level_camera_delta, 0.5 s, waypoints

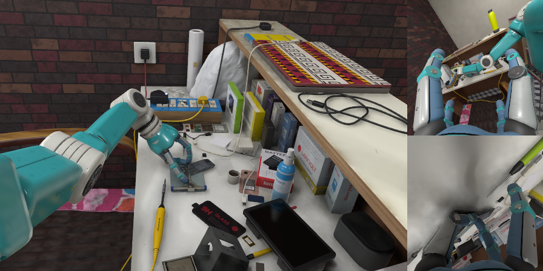R -14 511 725, 67 74 5, 75 -67 -3, 0, tips 0 -4 120, 75 0 122, 0 7 121, -77 0 121. L -567 182 391, 97 7 22, 23 -31 -92, 126, tips 0 73 123, 73 0 123, 0 -73 123, -73 0 123. Camera 528, 3 51 86, 100 -7 0

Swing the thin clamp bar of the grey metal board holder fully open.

R500523494517501496500t500521482i500500500m500467470r502500501 L501500502500500500500
